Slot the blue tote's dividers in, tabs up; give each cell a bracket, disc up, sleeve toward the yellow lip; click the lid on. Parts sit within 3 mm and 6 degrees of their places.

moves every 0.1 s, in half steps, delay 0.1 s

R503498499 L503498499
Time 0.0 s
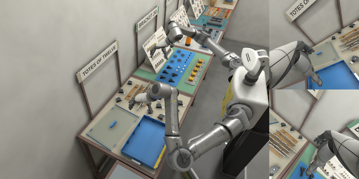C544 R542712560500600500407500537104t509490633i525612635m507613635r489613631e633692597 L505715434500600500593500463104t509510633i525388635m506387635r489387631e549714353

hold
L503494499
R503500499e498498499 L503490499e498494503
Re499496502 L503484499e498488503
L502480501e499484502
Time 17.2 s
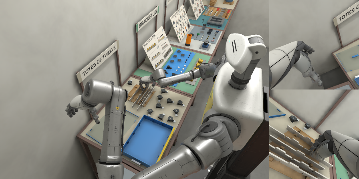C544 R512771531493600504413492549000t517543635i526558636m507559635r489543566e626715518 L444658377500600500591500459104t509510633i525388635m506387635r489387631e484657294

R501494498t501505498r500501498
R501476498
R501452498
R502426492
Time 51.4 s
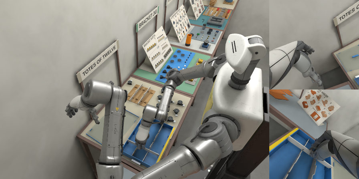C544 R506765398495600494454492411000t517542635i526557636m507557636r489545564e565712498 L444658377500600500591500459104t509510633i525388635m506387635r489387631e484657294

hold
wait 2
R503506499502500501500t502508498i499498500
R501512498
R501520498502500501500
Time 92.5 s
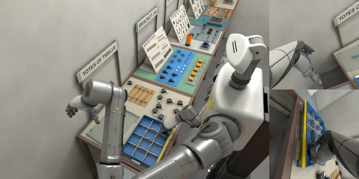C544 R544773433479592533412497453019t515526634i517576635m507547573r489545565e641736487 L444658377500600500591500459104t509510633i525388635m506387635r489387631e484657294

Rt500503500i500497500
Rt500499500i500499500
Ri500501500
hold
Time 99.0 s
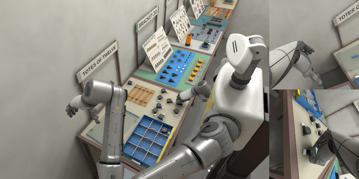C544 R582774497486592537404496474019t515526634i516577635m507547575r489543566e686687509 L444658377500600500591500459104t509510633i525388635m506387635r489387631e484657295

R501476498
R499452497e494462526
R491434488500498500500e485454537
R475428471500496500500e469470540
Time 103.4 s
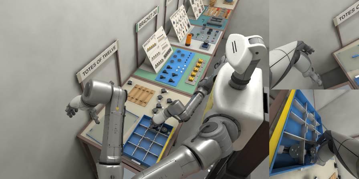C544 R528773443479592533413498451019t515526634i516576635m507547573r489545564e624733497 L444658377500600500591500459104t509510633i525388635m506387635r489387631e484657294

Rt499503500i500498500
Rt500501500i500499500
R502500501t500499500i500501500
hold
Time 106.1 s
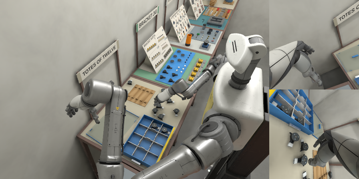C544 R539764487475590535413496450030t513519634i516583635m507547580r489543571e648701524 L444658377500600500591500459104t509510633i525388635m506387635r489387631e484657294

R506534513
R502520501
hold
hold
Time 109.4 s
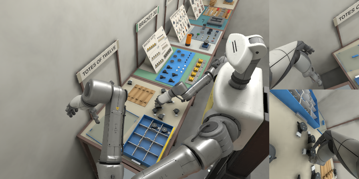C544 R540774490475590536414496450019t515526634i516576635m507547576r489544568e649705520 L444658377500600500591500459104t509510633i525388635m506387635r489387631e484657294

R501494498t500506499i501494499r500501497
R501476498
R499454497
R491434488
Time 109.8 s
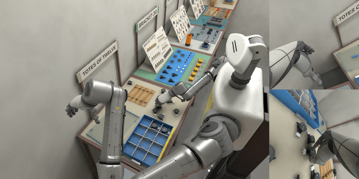C544 R540771490475590535414496450019t515526634i516576635m507547574r489545565e649703522 L444658377500600500591500459104t509510633i525388635m506387635r489387631e484657294

R481426470
R458450438
R436480408500502500500t500505499m500501499
R422494393t500505499e385592450
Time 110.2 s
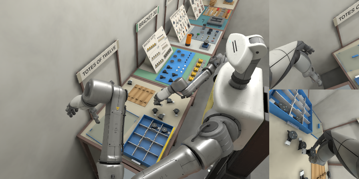C544 R533760481475590535414496450019t515526634i516576635m507547574r489545565e637709521 L444658377500600500591500459104t509510633i525388635m506387635r489387631e484657294

R423496391502502501500t500506499e381584441
R429496397t500506499e389570436
R436500408t500506499e402556437
R454504433t500505499e429536451
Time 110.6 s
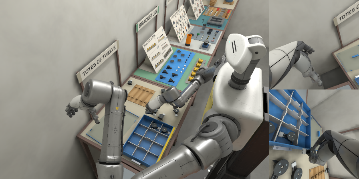C544 R517760459475590537413496451019t515526634i516576635m507548573r489545565e614724509 L444658377500600500591500459104t509510633i525388635m506387635r489387631e484657294

R473506459t500505499
R490504482497500501500t500505499
Rt500505499
Rt500506499
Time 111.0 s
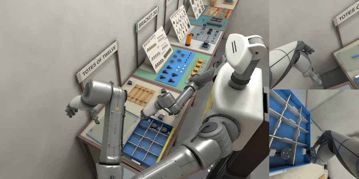C544 R511761451475590536413496451020t515526634i516576635m507548573r489545565e609727504 L444658377500600500591500459104t509510633i525388635m506387635r489387631e484657294

Rt500506499
Rt499505499
Rt499505499
Rt499505499
Rt499506499
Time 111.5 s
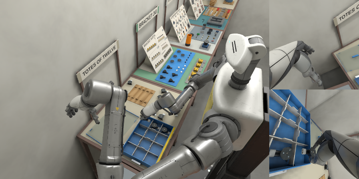C544 R511761451475590536413495451020t515526634i516576635m507548573r489545565e609727504 L444658377500600500591500459104t509510633i525388635m506387635r489387631e484657294

Rt499506499
Rt499505499
Rt499505499
Rt499505499
Rt499505499
R503500502t499505499
Rt499506499
Rt499506499
R503498499t499505499
Rt499505499
R503506499t499505499
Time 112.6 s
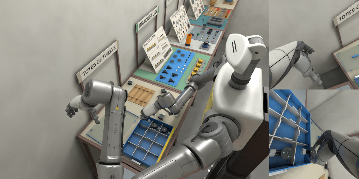C544 R511761452475590536413495451020t515526634i516576635m507548573r489545565e610727504 L444658377500600500591500459104t509510633i525388635m506387635r489387631e484657294

R503518502501498498500t499505499
R504530505500496496500t499505499
R504536505t499506499
R503536502t499506499
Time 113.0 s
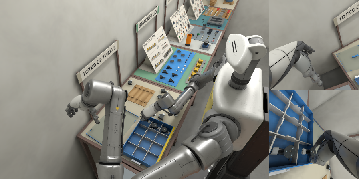C544 R512767452476590536414497450020t515526634i516576635m507548573r489545565e611727504 L444658377500600500591500459104t509510633i525388635m506387635r489387631e484657294

R503532499t499505499
R503524499t499505499
R502516501t498505499
R502510501t498505499
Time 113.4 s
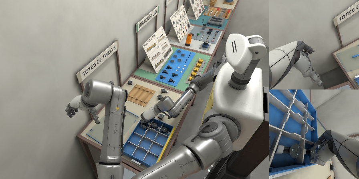C544 R512772452476590536414497450020t515526634i516576635m507548573r489545565e612729502 L444658377500600500591500459104t509510633i525388635m506387635r489387631e484657294

R502506501t498505499
R503504499t499503500i500497500
R503500499t500501500i500500501
Rt500499500i500501500
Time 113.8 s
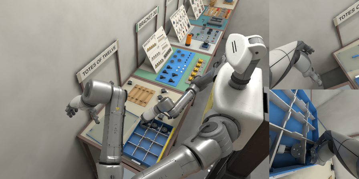C544 R512774452476590536414497450020t514525634i516577636m507548573r489545565e613729502 L444658377500600500591500459104t509510633i525388635m506387635r489387631e484657294

hold
Ri500501499
Rt500499500
Rt499497500i500503500
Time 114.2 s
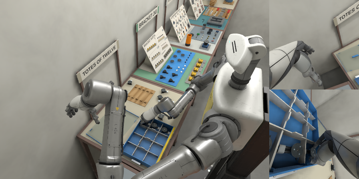C544 R512774452476590536414497450023t514524634i516579635m507548573r489545565e613729502 L444658377500600500591500459104t509510633i525388635m506387635r489387631e484657294

Ri500502500
Rm500500502r500500501
hold
Rt499497499m500500501
hold
Ri500501500
Rt499496500
Rt499495501
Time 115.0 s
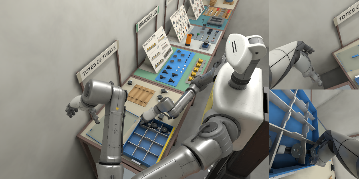C544 R512773452476590536414497450023t514524633i516579635m507548574r489545566e613729502 L444658377500600500591500459104t509510633i525388635m506387635r489387631e484657294

R503488502
R503468502t499495501i500502501
R499448513499504502500t499492500i500504500m500500502r500499502
R491438534496510500500t499497500i500502500m500499504r500499504e481476528
R481448568493522496500i500502500m500499504r500499504e484472535
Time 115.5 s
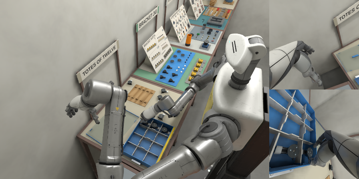C544 R511766454477591535413496451030t513518634i516582636m507548575r489544567e611726505 L444658377500600500591500459104t509510633i525388635m506387635r489387631e484657294

R471472599489532496500t500501500m500500503r500500503e492474533
R465490621486540496500m500500502r500500502e500478528
R464496627488542497500t500502500e498480522
R467496627488542497500t500501500e494482518
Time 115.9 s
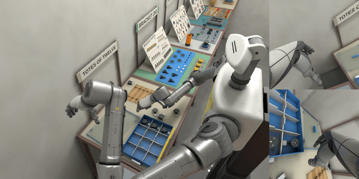C544 R505761475488594531404496474031t513518634i516583636m507547579r489543571e610721511 L444658377500600500591500459104t509510633i525388635m506387635r489387631e484657294

R467496627487542499500e491484515
R467498627486542501500e487484513
R464498627486542503500e482486510
R465496626486542503500
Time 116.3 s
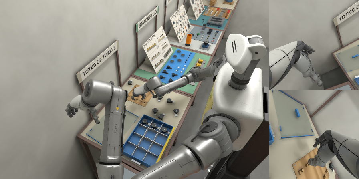C544 R498761501497597523400496504030t513518634i516583636m507547580r489543571e608718515 L444658377500600500591500459104t509510633i525388635m506387635r489387631e484657294

R467496627488544505500
R467498627488544505500
R467498627489542507500
R467498627489542507500
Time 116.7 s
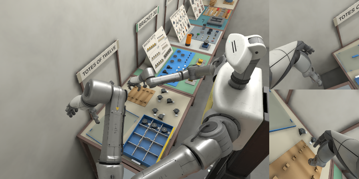C544 R491761527501599513406496535030t513518634i516583636m507547580r489543571e601715516 L444658377500600500591500459104t509510633i525388635m506387635r489387631e484657294

R468498628489542510500
R470508617490538508500
R477526598493534508500
R483538567497524505500
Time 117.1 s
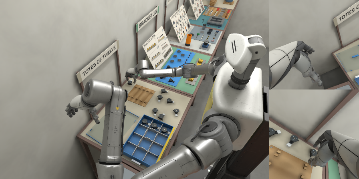C544 R484762553498600504420497560030t513518634i516583636m507547580r489543571e590712515 L444658377500600500591500459104t509510633i525388635m506387635r489387631e484657294

R493540531500512504500
R500530507
R504516498503500502500e494504494
Re496498500
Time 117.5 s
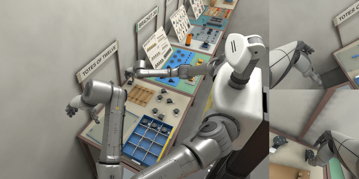C544 R482770559496600502426496567030t513518634i516583636m507547580r489543571e587713513 L444658377500600500591500459104t509510633i525388635m506387635r489387631e484657294

hold
R501500498
hold
hold
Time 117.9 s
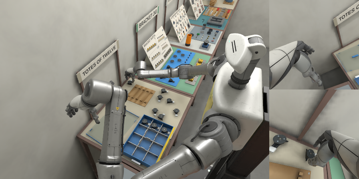C544 R482770559496600503426495567030t513518634i516583636m507547580r489543571e587713513 L444658377500600500591500459104t509510633i525388635m506387635r489387631e484657294

hold
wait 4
R504506498500502500500t500501500i500499500
R504516498t500505499i500494499m500500499r500500499
R503518499t500501500i500498500m500500501r500500501
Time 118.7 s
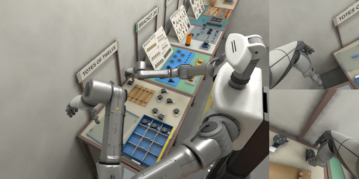C544 R482771559496600503426495567029t513519634i516582636m507547580r489543571e587714512 L444658377500600500591500459104t509510633i525388635m506387635r489387631e484657294

R502514501t500502500i500498500m500500501r500500501
R501508498t500499500i500502500
hold
hold
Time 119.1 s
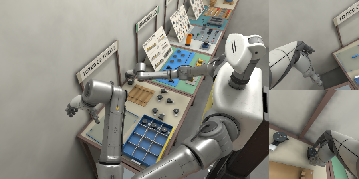C544 R482774559496600503426495567026t514521634i516580635m507547580r489543572e586714511 L444658377500600500591500459104t509510633i525388635m506387635r489387631e484657294

Rt500501500i500499500
Rt501504500i500496500
hold
Rt501504500i500496500
Rt501503500i500496500
